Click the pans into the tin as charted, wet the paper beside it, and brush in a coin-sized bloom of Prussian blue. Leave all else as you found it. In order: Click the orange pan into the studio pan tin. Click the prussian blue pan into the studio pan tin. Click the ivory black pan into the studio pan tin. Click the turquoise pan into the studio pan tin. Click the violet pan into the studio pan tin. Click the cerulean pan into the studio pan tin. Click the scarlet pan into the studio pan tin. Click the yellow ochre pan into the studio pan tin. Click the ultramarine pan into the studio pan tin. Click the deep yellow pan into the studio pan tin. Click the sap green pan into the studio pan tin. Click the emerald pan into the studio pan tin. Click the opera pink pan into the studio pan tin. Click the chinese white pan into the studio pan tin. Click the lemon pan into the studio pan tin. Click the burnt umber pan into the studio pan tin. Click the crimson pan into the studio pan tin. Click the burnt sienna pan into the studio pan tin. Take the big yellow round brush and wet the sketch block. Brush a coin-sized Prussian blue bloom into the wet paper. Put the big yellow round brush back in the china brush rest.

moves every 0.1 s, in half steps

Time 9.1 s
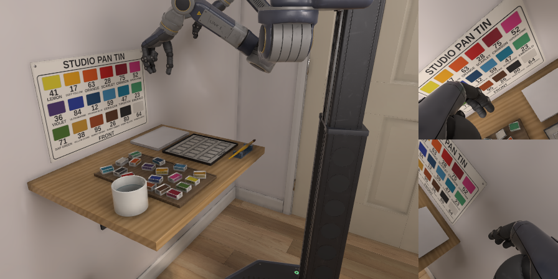C522 R499523593500600500402500518096t515488623i521606624m504606625r487607622l472604602e581520610 L458546509501600500587499450048t515486624i524423625m506422625r490460566l479461559e544533507

L467584474501526501500t500498500i500501500e462550483
L467586471501526501500t501489498i499506499m500506498r500500498l500499499e459550480
L469588472500526500500t500497500i500502500m500502500r500500499l500499500e463542481
L469586475500526500500t500501500i500499500m500499500r500500501l500500501e462538480
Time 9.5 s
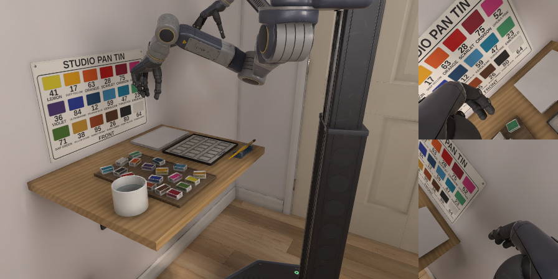C522 R499523593500600500402500518096t515488623i521606624m504606625r487607622l472604602e581520610 L450566504501600500575499434036t516478624i523427625m506427624r490460565l479461559e535543503

L469586478501526501500r500500501e462536477
L470588476501528501500e462536474
L472588478501528501500t500501500i500499500e460534473
L473588479500526500500e461534471
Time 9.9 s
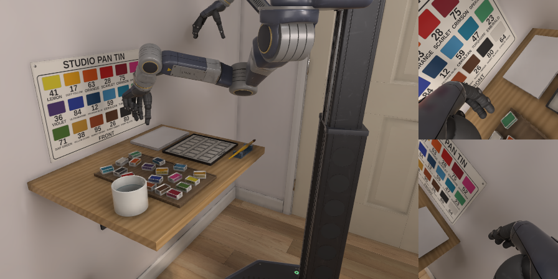C522 R499523593500600500402500518096t515488623i521606624m504606625r487607622l472604602e582520610 L443585499500600500560500420044t515483624i524424625m506424625r490460566l479461560e527551498

L478576480500522500500e466528472
L481562483501518501500e472522475
L487544488501512501500e479514481
L494526492501508501500
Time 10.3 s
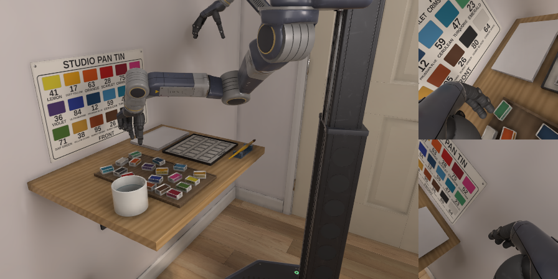C522 R499523593500600500402500518096t515488623i521606624m504606625r487607622l472604602e582520610 L439599496500600500548500412044t515483624i524424625m506424625r490460566l479461560e520556492

L498510496
hold
hold
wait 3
L502498494
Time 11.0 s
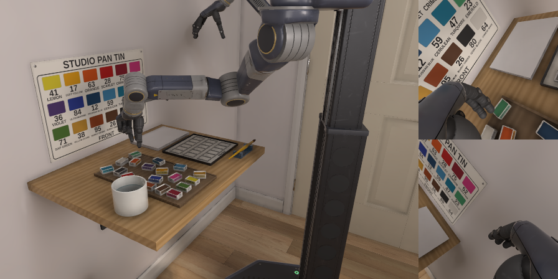C522 R499523593500600500402500518096t515488623i521606624m504606625r487607622l472604602e582520610 L438601496500600501546500411044t515483624i524424625m506424625r490460566l479461560e520556492

hold
L503498497
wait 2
L501498499500504500500
L500498497500510500500
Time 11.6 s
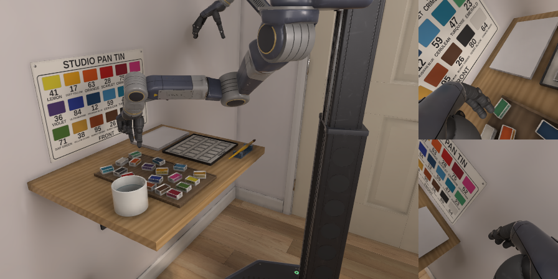C522 R499523593500600500402500518096t515488623i521606624m504606625r487607622l472604602e582520610 L438601496500600500546500411044t515483624i524424625m506424625r490460566l479461560e519556491

L498500496500516500500
L498500496500522500500
L498498496500528500500
L497498495501532501500
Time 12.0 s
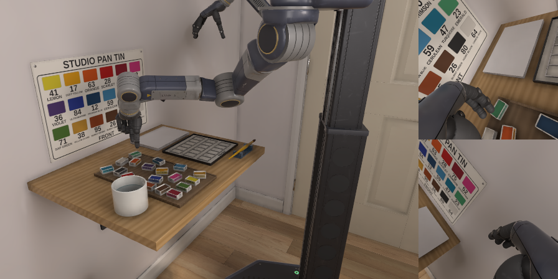C522 R499523593500600500402500518096t515488623i521606624m504606625r487607622l472604602e582520610 L438601495500600500530500405044t515483624i524424625m506424625r490460566l479461560e514556489

L497500495503534500500
L497500495501536499500e461490484
L497500495500536500500
L497502495501534501500
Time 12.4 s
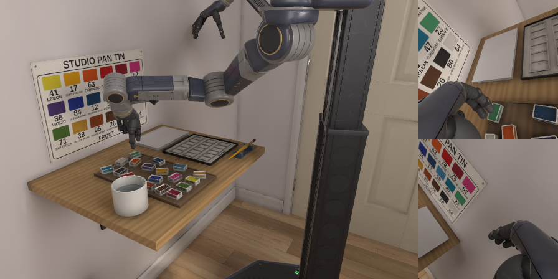C522 R499523593500600500402500518096t515488623i521606624m504606625r487607622l472604602e582520610 L437601495500600501504501400044t515483624i524424625m506424625r490460566l479461560e507555485

L497506495503534500500
L497508495501534499500
L498512496500530500500
L498520496501524501500
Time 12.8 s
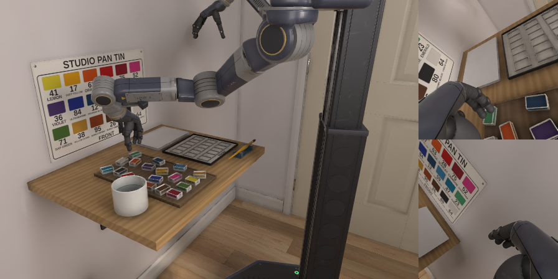C522 R499523593500600500402500518096t515488623i521606624m504606625r487607622l472604602e582520610 L436604494501600501479501402044t515483624i524424625m506424625r490460566l479461560e500554480

L500536497501518501500
L500546497500512500500e488504484
L501532499e492500491
hold
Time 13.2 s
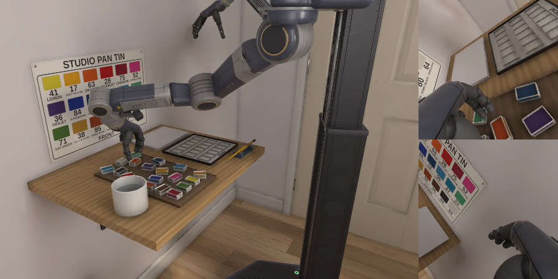C522 R499523593500600500402500518096t515488623i521606624m504606625r487607622l472604602e582520610 L435611494501600501469501405044t515483624i524424625m506424625r490460566l479461560e497555477

hold
L503498497
L503500497
L503512500
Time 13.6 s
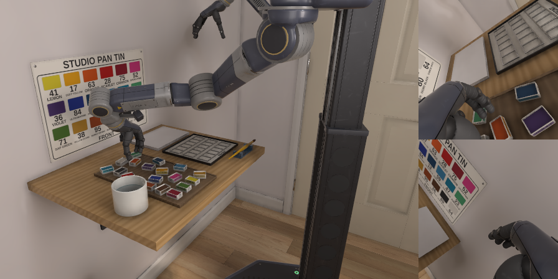C522 R499523593500600500402500518096t515488623i521606624m504606625r487607622l472604602e582520610 L435612494501600501469501405044t515483624i524424625m506424625r490460566l479461560e498555477

L502524504
L501528501
L501524499501500501500
L503518497
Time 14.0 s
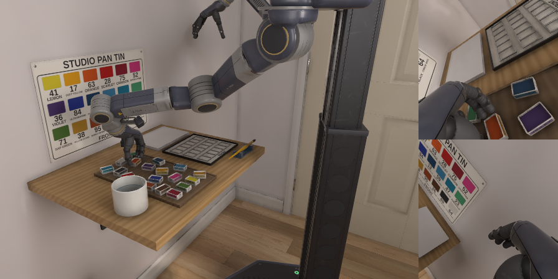C522 R499523593500600500402500518096t515488623i521606624m504606625r487607622l472604602e582520610 L435617495501600501469502405044t515483624i524424625m506424625r490460566l479461560e497557476

L501510499
L501504499
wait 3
L503502497
L503504497
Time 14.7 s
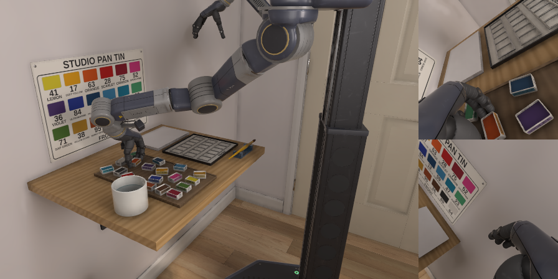C522 R499523593500600500402500518096t515488623i521606624m504606625r487607622l472604602e582520610 L435619495500600502469502405044t515483624i524424625m506424625r490460566l479461560e497557475

L503506497
L503508497
L501498499
hold
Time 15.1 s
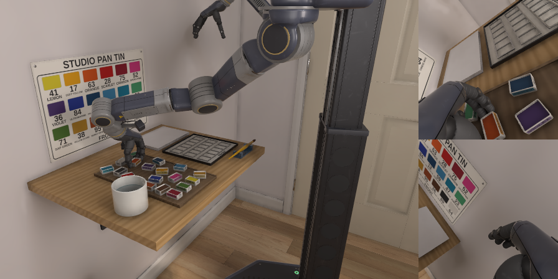C522 R500523593500600500402500518096t515488623i521606624m504606625r487607622l472604602e582520610 L435619495500600501469501405044t515483624i524424625m506424625r490460566l479461560e497557475

hold
hold
L503500497
hold
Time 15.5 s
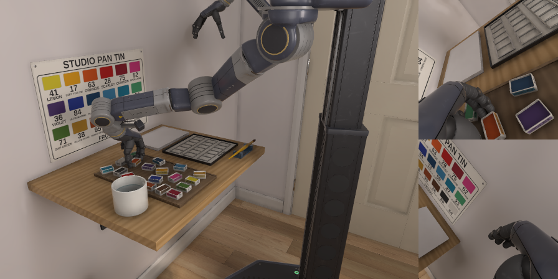C522 R499523593500600500402500518096t515488623i521606624m504606625r487607622l472604602e582520610 L435619495500600502469502405044t515483624i524424625m506424625r490460566l479461560e497557475

L503498497
L501496499
L501494499
L501494499
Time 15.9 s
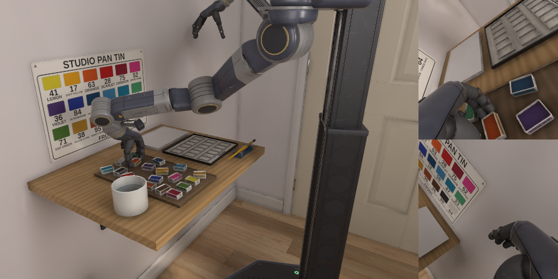C522 R499523593500600500402500518096t515488623i521606624m504606625r487607622l472604602e582520610 L435619495500600502469502405044t515483624i524424625m506424625r490460566l479461560e497557475

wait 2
Lt500499500
Lt500495500i500505500m500504500
hold
Lt500496500m500504500
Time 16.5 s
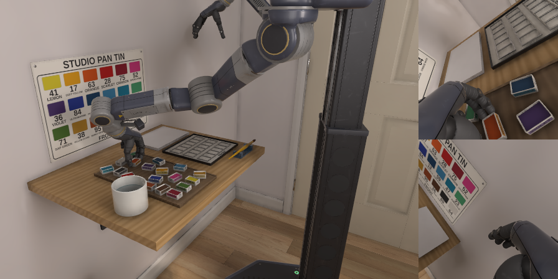C522 R499523593500600500402500518096t515488623i521606624m504606625r487607622l472604602e582520610 L435618495500600502469502405040t515481624i524426625m506426625r490460566l479461560e497557475

Lt500501500i500499500m500504500
Lt500493499i500503499m500503499r500500499l500500499
Lt501482496i499508498m500507498r500500497l500500497
Lt502472492i499513497m500511496l501500497
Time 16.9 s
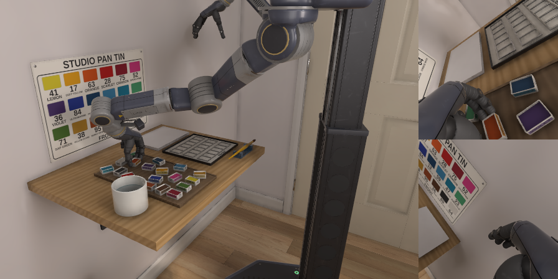C522 R499523593500600500402500518096t515488623i521606624m504606625r487607622l472604602e582520610 L435618495500600502469502405036t515479624i524428625m506428625r490460565l478461559e497557475

Lt502472492i499513497m500512496r500500497
L503492497i499515497m500513496r500500497l501499497
L503480497
L504468501500498500500t503473492r500500497
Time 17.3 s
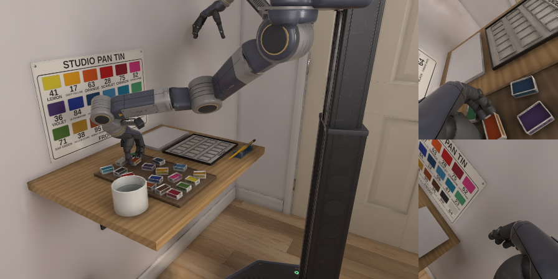C522 R499523593500600500402500518096t515488623i521606624m504606625r487607622l472604602e582520610 L435617495500600502469502405034t515478624i524429625m507428625r490460561l479460555e498557476

L509460505500494500500i498514497r500500497l500500498
L516464512500488500500
L521476519500482500500r500499497l500500498
L530486526500474500500
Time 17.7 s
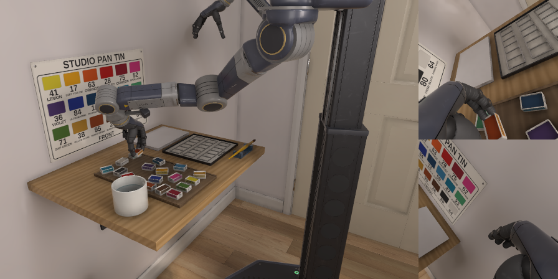C522 R499523593500600500402500518096t515488623i521606624m504606625r487607622l472604602e582520610 L437610497500600502476502403034t515478624i524429625m507428625r490460559l479460553e503557481

L536492532500468500500
L539496534501466499500t504472492r500499499l500499499e567510536
L540496536501464499500e570506533
L540498536499464499500e574508525
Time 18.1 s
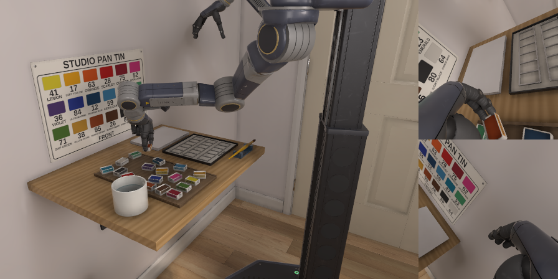C522 R499523593500600500402500518096t515488623i521606624m504606625r487607622l472604602e582520610 L445608505500600502500502400034t515478624i524429625m507428625r490459557l478459552e518560488

L539498534499466499500r499499499l500499499e575508521
L540500533500466500500e575508518
L539500534500464500500e579504514
L540498536500464500500e577500509
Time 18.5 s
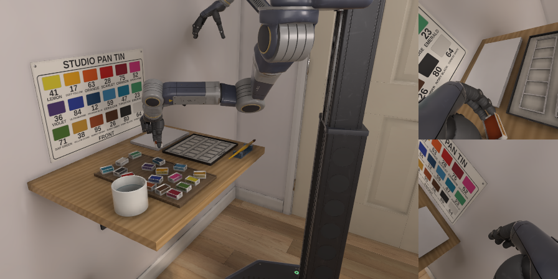C522 R499523593500600500402500518096t515488623i521606624m504606625r487607622l472604602e582520610 L454608514500600502530502405034t516478624i524429625m507428625r490458556l478458551e534561492

L540498536499466501500e577498507
L540500536499466501500e575494505
L539498534500464500500
L539498534500464500500
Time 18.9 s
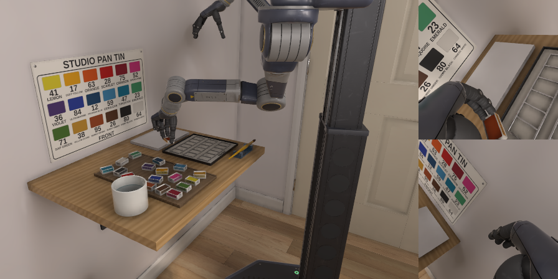C522 R499523593500600500402500518096t515488623i521606624m504606625r487607622l472604602e582520610 L463608522499600501555501416034t516478624i524429625m507428625r490458556l478458551e551560493

L540500536500464500500
L540502536500464500500
L540502536500464500500e557466508
L536504532500468500500e549464508
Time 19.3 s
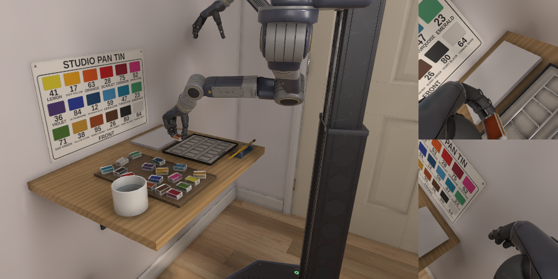C522 R499523593500600500402500518096t515488623i521606624m504606625r487607622l472604602e581520610 L471609530499600501576501435034t516478624i524429625m507428625r490458556l478458551e565555494

L531506528500474500500
L524512521499480501500
L515520513501486501500
L509518505501492501500
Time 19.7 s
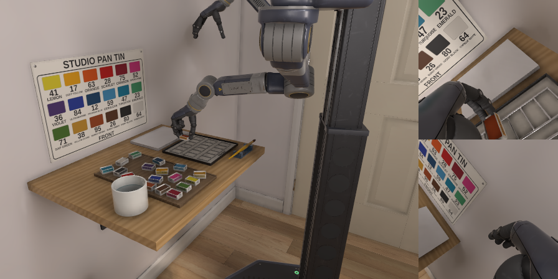C522 R499523593500600500402500518096t515488623i521606624m504606625r487607622l472604602e581520610 L476612535499600501585502447034t516478624i524429625m507428625r490458556l478458551e570551494

hold
hold
L503500497
L501510499500502500500
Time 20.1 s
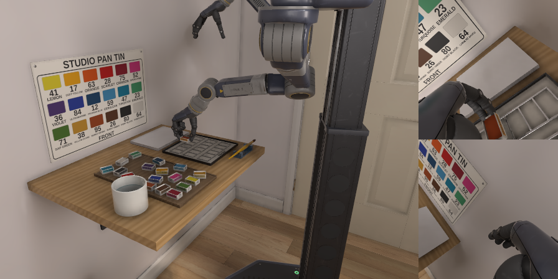C522 R499523593500600500402500518096t515488623i521606624m504606625r487607622l472604602e581520610 L477613536498600501586502449034t516478624i524429625m507428625r490458556l478458551e571551493

L501520499
L503520497500502500500
L501514499
L501512499
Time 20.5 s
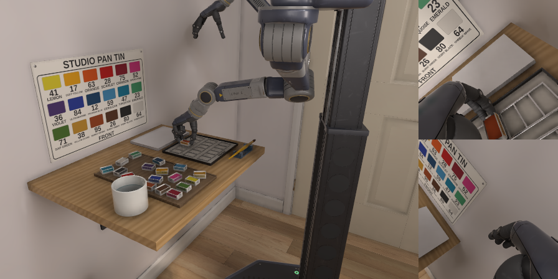C522 R499523593500600500402500518096t515488623i521606624m504606625r487607622l472604602e581520610 L477617536498600501585502447034t516478624i524429625m507428625r490458556l478458551e570554492

L501512499
L503512497
L503514497
L503520497
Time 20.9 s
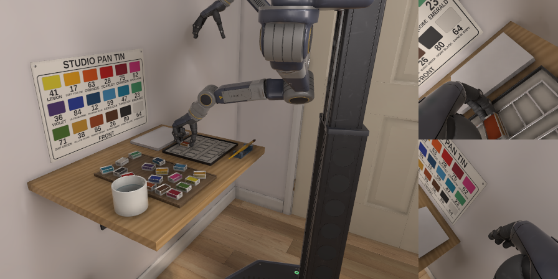C522 R500522593500600500402500518096t515488623i521606624m504606625r487607622l472604602e581520610 L477619536498600501585503448034t516478624i524429625m507429625r490458556l478458551e570555492

L503522497e495500503
L503522497e495500503
hold
hold
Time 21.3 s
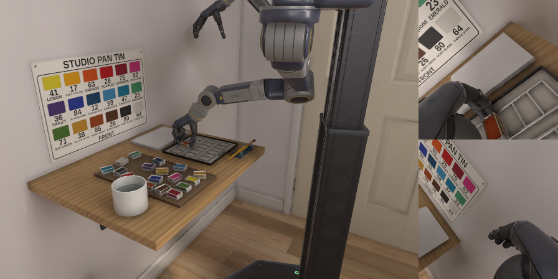C522 R500522593500600500402500518096t515488623i521606624m504606625r487607622l472604602e581520610 L476619536497600502585503447034t516478624i524429625m507429624r490458556l478458551e570554492

L504512498t501486497i499507499m500506499
L505504497t500499500i500500501m500501500
L504500498t500502500i500499500m500499500
L504498498t500503500i500498500m500498500
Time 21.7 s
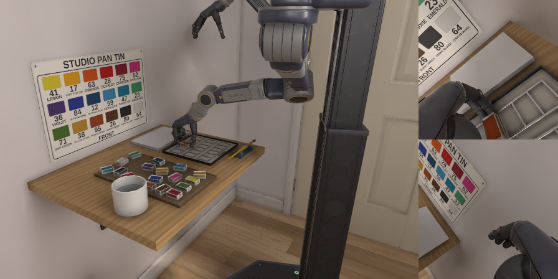C522 R499523593500600500402501518096t515488623i521606624m504606625r487607622l472604602e581520610 L477619536498600501585502447038t515480624i524427626m507427625r490458556l478458551e570554492

L504494498t500504500i500497499m500497500
L503490497i500497500m500497500
L501480496
L500470494i500499500m500499500r500502502l500501501
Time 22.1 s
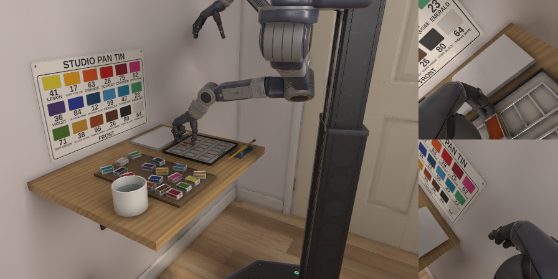C522 R500523593500600500402500518096t515488623i521606624m504606625r487607622l472604602e581520610 L477616536498600501585502447044t515483624i524424626m507424625r490458556l478458551e570553493

L496464489r500502506l501502505
L490462478500502500500l500501504
L480470459500504500500l501502504
L471480439500506500500r500500502l501501504e480512501
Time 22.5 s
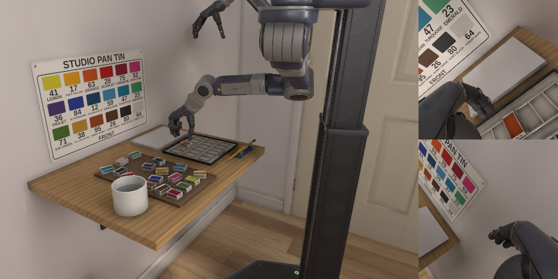C522 R499523593500600500402500518096t515488623i521606624m504606625r487607622l472604602e581520610 L473609529498600501584502446045t515483624i524424625m507424625r490460562l478461556e570552493

L460490422500508500500t500499500r500500502l501501504e467522498
L453494411500510500500r500500502e454532494
L450498405500510500500r500500502e446536492
L452502407501510499500r500500502l500500501e441534491
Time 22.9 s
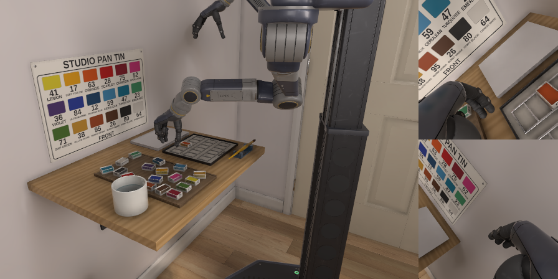C522 R499523593500600500402500518096t515488623i521606624m504606625r487607622l472604602e581520610 L463608510499600501580502440044t515483624i524424625m507424625r490460564l479461559e561559492

L458504418501508499500r500500502e444530491
L466506433500506500500e453524490
L477510453500504500500
L487514470500502500500
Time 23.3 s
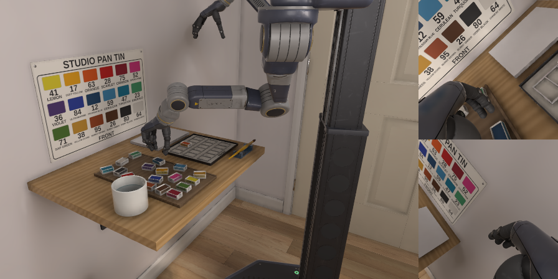C522 R499523593500600500402500518096t515488623i521606624m504606625r487607622l472604602e581520610 L456610497499600501577502436044t515483624i524424625m507424625r490460566l479461560e551564490

L495510485
hold
hold
L501512499
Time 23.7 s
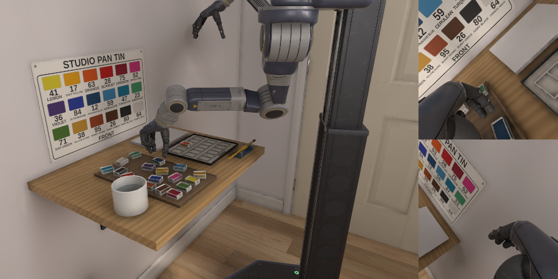C522 R499523593500600500402500518096t515488623i521606624m504606625r487607622l472604602e582520610 L456611496499600501577501436044t515483624i524424625m507424625r490460566l479461560e550565489

L501526499
L503528497
L503524497
L500516497
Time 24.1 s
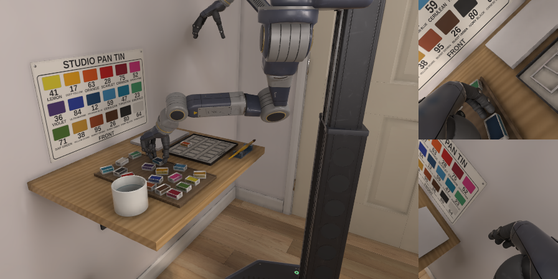C522 R499523593500600500402500518096t515488623i521606624m504606625r487607622l472604602e581520610 L456617496499600501577501436044t515483624i524424625m507424625r490460566l479461560e550567487

L501508499
hold
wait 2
Lt500495500i500505500m500504500
hold
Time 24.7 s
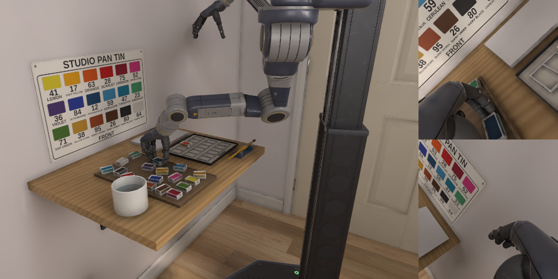C522 R499523593500600500402500518096t515488623i521606624m504606625r487607622l472604602e581520610 L456618496499600501577501436042t515482624i524425625m507424625r490460566l479461560e550568486

Li500505500m500504500
Lt500501500i500501500m500501500
Lt500490498i499505499m500504499r500500499l500500499
Lt501479495i499510498m499508498r500500497l501500497
Lt502470491i498514496m499512496
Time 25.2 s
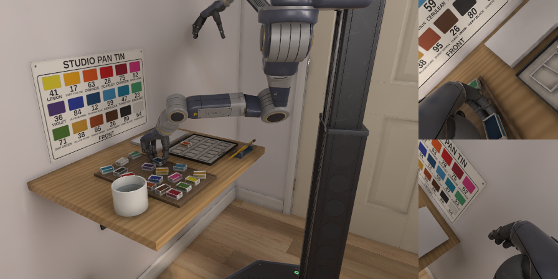C522 R499523593500600500402500518096t515488623i521606624m504606625r487607622l472604602e581520610 L456618496499600501577501436036t515478624i524428625m507428625r490460565l479461559e550568486

Lt503472492m499513496r500500497l501499497
Li498516496m500514496r500500497l501499497e501510490
Le504530466
Lr500500497l500500498e502546443
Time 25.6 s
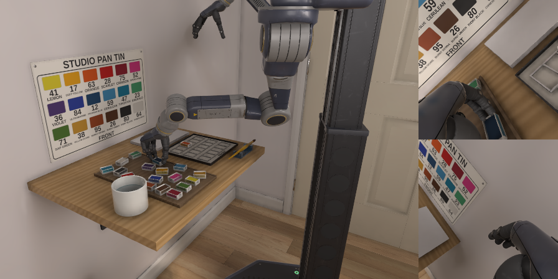C522 R499523593500600500402500518096t515488623i521606624m504606625r487607622l472604602e581520610 L456618496499600501577501436034t515478624i523429625m506429625r490460561l479460555e551571483

Lt503471491i499514497r500499497l500500498e499548435
Le496544435
Lr500499498l500499498e490538435
Le488534436
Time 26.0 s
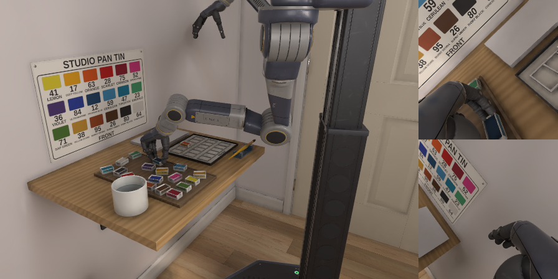C522 R499523593500600500402500518096t515488623i521606624m504606625r487607622l472604602e581520610 L456618496499600501577501436034t515478624i524429625m507428625r490459558l479460553e550580469

Le486528440
Lt503472491i498515496r500499499l500499499e484524446
Le484518449
Le484514454
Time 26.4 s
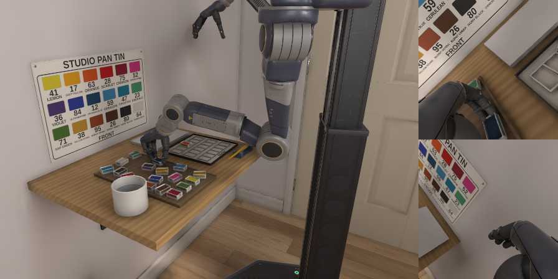C522 R499523593500600500402500518096t515488623i521606624m504606625r487607622l472604602e582520610 L456618496499600501577501436034t515478624i523429625m507428625r490459557l478459552e546586456

Li499515496r500499499e486512461
Le487510467
Le488506471
L501498499e489504477
